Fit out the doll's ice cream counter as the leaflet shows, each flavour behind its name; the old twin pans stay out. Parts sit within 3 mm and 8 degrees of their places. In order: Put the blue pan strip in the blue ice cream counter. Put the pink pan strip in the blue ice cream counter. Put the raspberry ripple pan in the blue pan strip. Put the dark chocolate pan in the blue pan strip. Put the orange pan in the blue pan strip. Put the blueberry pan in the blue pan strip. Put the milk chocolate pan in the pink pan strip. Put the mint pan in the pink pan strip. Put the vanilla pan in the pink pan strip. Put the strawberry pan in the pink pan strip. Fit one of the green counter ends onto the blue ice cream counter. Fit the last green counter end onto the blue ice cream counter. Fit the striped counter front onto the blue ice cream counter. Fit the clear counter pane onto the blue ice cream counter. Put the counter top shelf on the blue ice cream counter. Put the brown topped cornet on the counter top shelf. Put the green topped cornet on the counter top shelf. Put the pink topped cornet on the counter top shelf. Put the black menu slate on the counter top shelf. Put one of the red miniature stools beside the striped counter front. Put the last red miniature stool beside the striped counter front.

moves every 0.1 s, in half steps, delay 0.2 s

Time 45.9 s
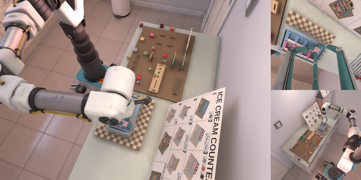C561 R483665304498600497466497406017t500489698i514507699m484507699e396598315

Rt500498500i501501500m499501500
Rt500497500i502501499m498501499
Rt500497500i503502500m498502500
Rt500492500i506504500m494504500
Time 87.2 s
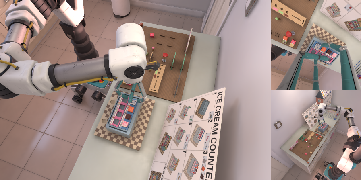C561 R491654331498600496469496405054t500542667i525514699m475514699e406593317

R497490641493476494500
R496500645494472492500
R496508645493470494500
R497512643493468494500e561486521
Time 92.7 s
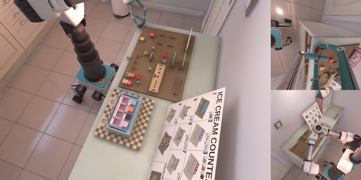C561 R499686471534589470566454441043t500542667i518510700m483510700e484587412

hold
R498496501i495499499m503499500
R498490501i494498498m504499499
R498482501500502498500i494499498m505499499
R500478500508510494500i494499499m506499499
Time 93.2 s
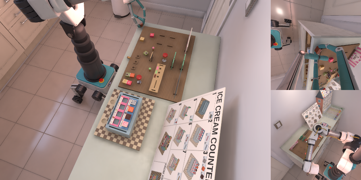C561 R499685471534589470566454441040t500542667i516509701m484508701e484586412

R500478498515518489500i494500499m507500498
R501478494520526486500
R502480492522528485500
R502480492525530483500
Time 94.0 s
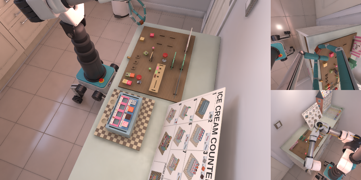C561 R500679470540589479542461418039t500542667i516509701m485509700e483584402

R507490487534538486500
R507490487537540484500
R507490487539540485500
R507490487541542485500
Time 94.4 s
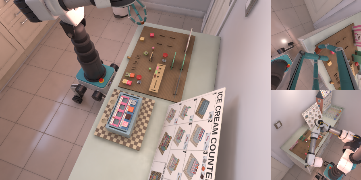C561 R502677468543589486522474406039t500542667i516509701m485509700e482585395

R508490485542544487500
R510492486544544488500
R510494486544544490500
R510494486545544490500
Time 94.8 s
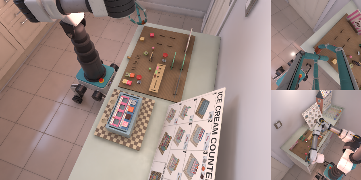C561 R504675466550587497492501400039t500542667i516509701m485509700e480589383

R510494486545542492500
R510494486545542492500
R510496486545540494500e478542439
R509498488542536496500
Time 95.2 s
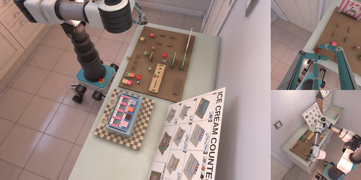C561 R506674464554584506470526408039t500542667i516509701m485509700e478595374

R509498488540532497500
R509500488537528499500
R509500490533526500500
R509502490531524499500
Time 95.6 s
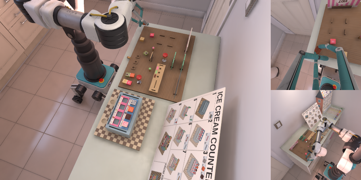C561 R508674462559579514452549427039t500542667i516509701m485509700e474602365

R506504493529522501500
R506506493527520500500
R506508493527520500500
R505512495527520500500
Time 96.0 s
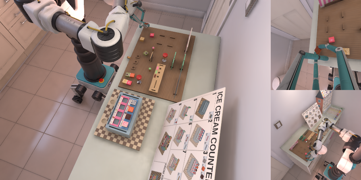C561 R510674460562576521441563449039t500542667i516509701m485509700e469612356

R503516497527518500500
R502516499522516501500e477536476
R500518500516512502500
hold
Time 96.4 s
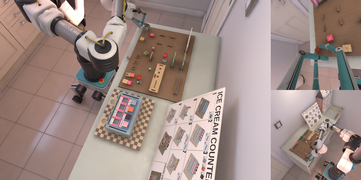C561 R511677459564572526436569467039t500542667i516509701m485509700e465620351

hold
hold
R498500501
hold
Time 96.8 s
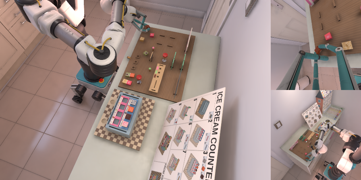C561 R511678459565571527434570473039t500542667i516509701m485509700e464622351

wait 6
R501498504
hold
hold
hold
hold
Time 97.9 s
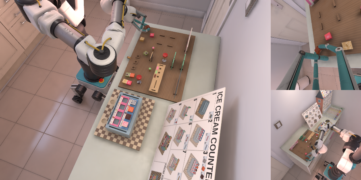C561 R511679459565571527434570473039t500542667i516509701m485509700e464622351

R499504504
R499508504
R497512503
R500510502
R500506502
hold
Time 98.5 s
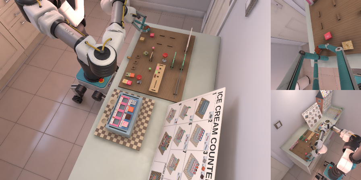C561 R511680459565571527434570473039t500542667i516509701m485509700e464623351

hold
hold
Ri502501500m497501500
Ri502501499m498501499
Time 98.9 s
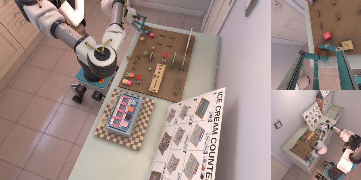C561 R511681459565571527434570473039t500542667i516509701m485509700e464624351

Rm498501499
Ri503502500m497502500
Ri504502500m496503500
Ri503502500
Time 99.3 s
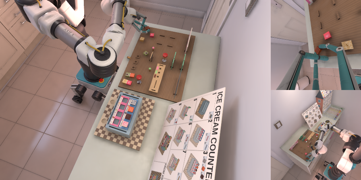C561 R511681459565571527434570473042t500542667i517510700m482510700e464624351

Ri503502500m497502500
hold
hold
hold
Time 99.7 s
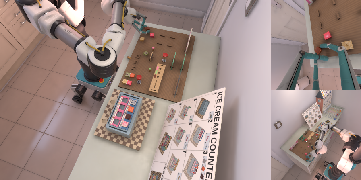C561 R511681459565571527434570473050t500542667i522513700m478513700e464624351

R492492500i501501499
R484484496
R477478492
R473478492
R471480491
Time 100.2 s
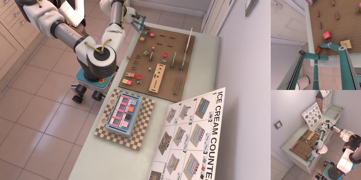C561 R510679459565571527434570473050t500542667i523513699m478513700e463623350

R473482493
R482488496
hold
R498498501
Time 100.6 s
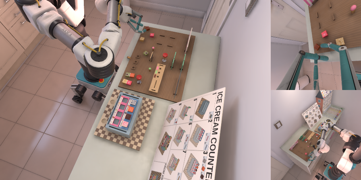C561 R505676457565571527434570473051t500542667i523513699m478513700e462621348

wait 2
R499492504500500502500t500444529i495497500m505497499
R500484502499500504500t500436532i498499501m501499500
R503480503496500507500t500449522
R503482505495500511500t500480505i501501500e507470504
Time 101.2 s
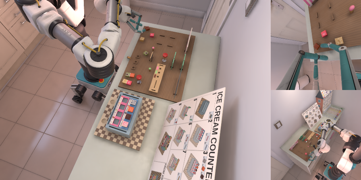C561 R505676457565571527434570473041t500530677i522513699m478513700e462621348

R504486507495500513500
R506488508495500513500
R509492506492500515500
R511494507492500517500
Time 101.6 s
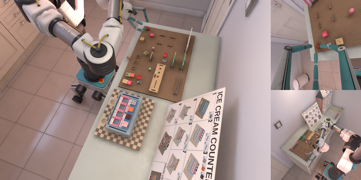C561 R505673457561575526430566471035t500476699i521513700m479512700e464616350

R510496509491500519500
R510496509493500519500
R512496509493500521500
R514496510491500522500
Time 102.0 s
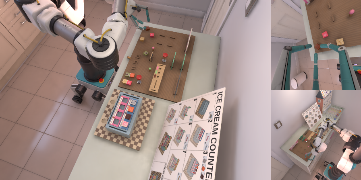C561 R506673457553582522424557469036t500476699i521513699m479512700e467613353

R516498510488500526500
R516500510487500528500
R514500510490500526500
R512500509490500526500
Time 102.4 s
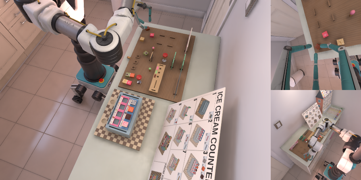C561 R508673458541590517417545466036t500476699i521513699m479512700e470611358

R512502509490500524500
R512502509490500524500
R512504509491502522500
R513504507491502520500
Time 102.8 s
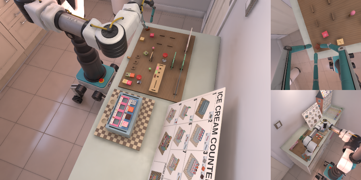C561 R510673459526596511411528464036t500476699i521513699m479512700e474610364

R511506507491500519500
R511508507491500519500
R506510508491500519500
R506512508492500517500
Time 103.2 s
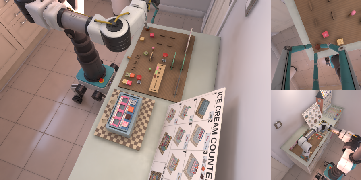C561 R511675459511599505408512463036t500476699i521513699m479512700e478610372

R503514505493500513500
R501514502496500509500
R500510502
hold
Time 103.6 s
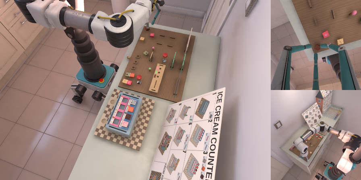C561 R512677460502600501407502463036t500476699i521513699m479512700e480610376

hold
hold
R500506502
R500512502
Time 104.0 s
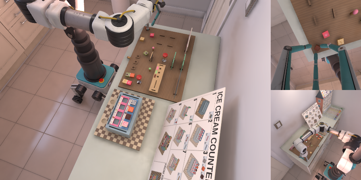C561 R512679460500600500407500463036t500476699i521513699m479512700e480611377

R500516502
R500514502
R500510502
hold
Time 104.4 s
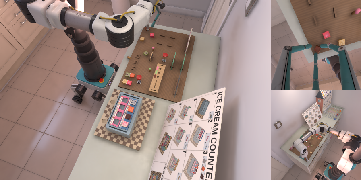C561 R512681460500600500407500463036t500476699i521513699m479512700e480612377

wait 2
Rt500502500i498498500m503498500
Rt500507500i496497500m505497500
Rt500504500
Rt500504500i496498500m505497500
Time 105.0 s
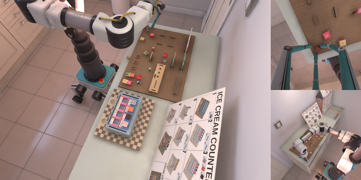C561 R512682460500600500407500463035t500476699i521512699m479512700e480613377

Rt500504500i496498500
Rt500501500i497499499m503499499
Rt500504499i493496498m508496497
Rt500503498i492496497m509496496
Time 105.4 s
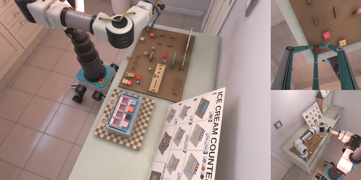C561 R512682460500600500407500463024t500483699i517509700m484508700e480613377

Ri492496497
hold
hold
hold
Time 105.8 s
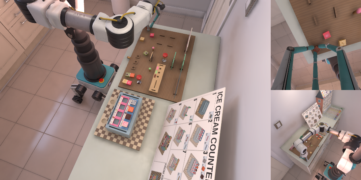C561 R512682460500600500407500463018t500487697i516507699m486505698e480613377

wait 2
R498486501
R497470495
R490450473500496500500
R483440442498492500500
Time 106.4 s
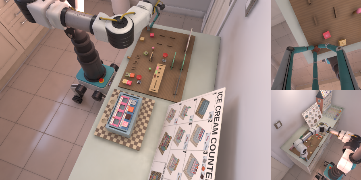C561 R512681460500600500407500463018t500487697i516506699m486505698e480613377

R475438408498488500500
R468446383498484500500
R466454368500480500500
R465464364500478502500
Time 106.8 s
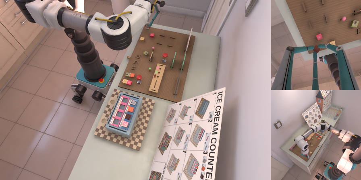C561 R510672451500600500409500459018t500487697i516506699m486505698e477608369

R463470362498478501500
R463474364498476501500
R463476364498476501500
R463478364498474501500
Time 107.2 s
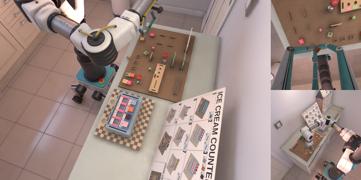C561 R503665424501600500416501447018t500487697i516506699m486505698e459605344

R465480364498474501500
R465482364498472500500
R465482364498472501500e386492434
R465480364498472501500
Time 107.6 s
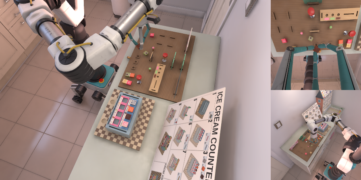C561 R496661399501600500425500434018t500487697i516506699m486505698e440605329

R465478364498472501500
R465480364498472500500
R463480364496474499500
R463482364496474501500
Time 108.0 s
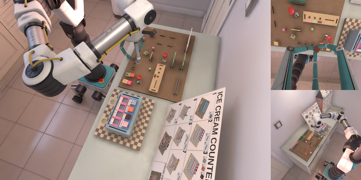C561 R491659377500600499436500423018t500487697i516506699m486505698e425604321

R463482364498474501500
R465482362498474501500
R464486360498476500500
R464490360496478499500
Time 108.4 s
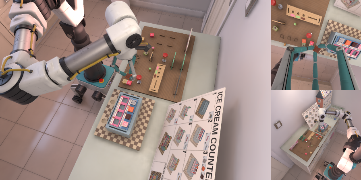C561 R485656353501600499449499414018t500487697i516506699m486505698e407604316

R462496359498480500500
R463504364498480501500e441496498
R467520379498484501500
R474532403496488499500
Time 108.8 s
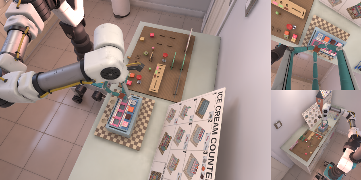C561 R477655324501600498463499407018t500487697i516506699m486505698e390604314

R483538441498492500500
R490536471
R498522493
hold
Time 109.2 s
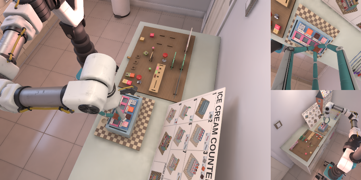C561 R473660309501600498469498405018t500487697i516506699m486505698e386605314

R499500504498500500500
hold
hold
hold
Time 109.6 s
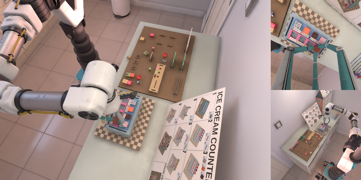C561 R473663307501600498470498405018t500487697i516506699m486505698e385606314

R498498501498498500500
R498500501
R497502503
R497502503
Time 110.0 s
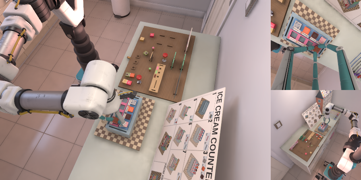C561 R473663307501600497471497404018t500487697i516506699m486505698e385606314

R499504504
R500506502
R500506502
R500504502
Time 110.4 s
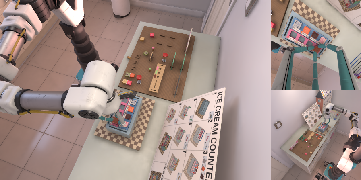C561 R473664307501600497471497404018t500487697i516506699m486505698e384606314

hold
hold
hold
R497498503i493499498m506500498
Rt500495501i498502499m501503500
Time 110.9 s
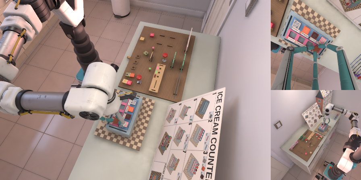C561 R473665307501600497471497404018t500487697i516506699m486505698e384606314

Rt500491502i503505500m496506501
Rt500490502i504505501m494507501
R497498503i504505501m493506501
Ri502502501m494505502
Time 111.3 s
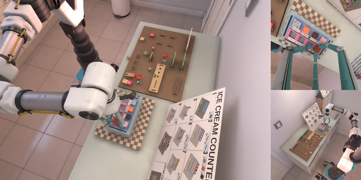C561 R473665307501600497471497404026t500480699i518510699m484508698e384606314

Rm495504501
Rm496503501
Rm496502501
R500496502
R499486504
R500472508500498500500m497501501
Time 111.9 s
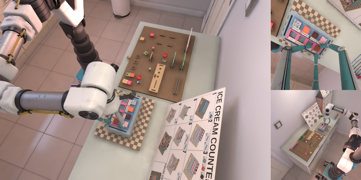C561 R473665307501600497471497404036t500476699i521512700m479513699e384606314

R508456529500494500500m501499500
R516450553500488500500m502498500
R526458588500480502500
R534470615500474502500
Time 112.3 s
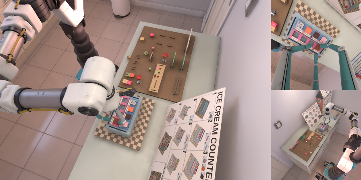C561 R473660310501600497473497404037t500476699i521512700m477514700e385605314

R539484631500468502500m501500500
R540494633501466502500e561498502
R538502633502462500500e563496505
R539506631502460500500
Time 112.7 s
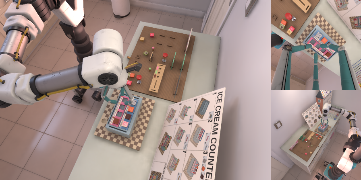C561 R480656332501600496492496400036t500476699i521512700m479512700e396604315

R539510631502458500500
R539514631501458502500
R537514628501458502500
R537516628502458500500
